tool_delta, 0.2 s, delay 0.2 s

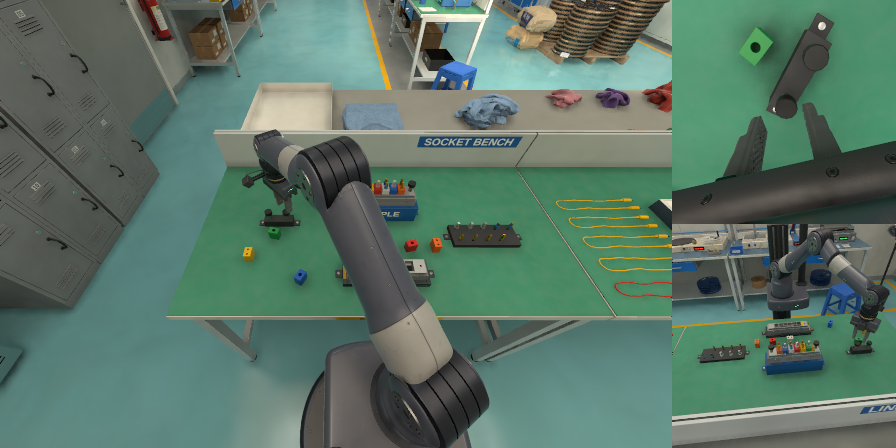R -168 613 564, 0 100 0, -70 0 71, 38. Base. Head 0 52. Camera 713, 0 78 62, 100 0 0

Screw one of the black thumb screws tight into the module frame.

R499501519500500500500 B500500500
